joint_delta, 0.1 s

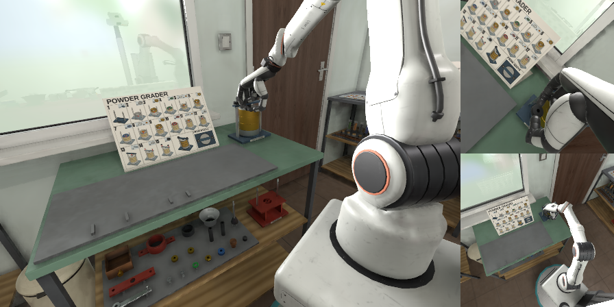R joints 39 15 98 25 49 -76, 607 -301 166, 3 0 -100, 100 3 3, 12, tips 24 43 154, 25 89 156, 9 64 89, -15 60 80, -31 59 73. Torso joints 405. Base. Camera 56 403 392, 63 -64 -43, -73 -68 -6

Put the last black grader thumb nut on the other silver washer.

R516545412457518561488t501506498i501494498m500500500r500500500l501500501 B500500500
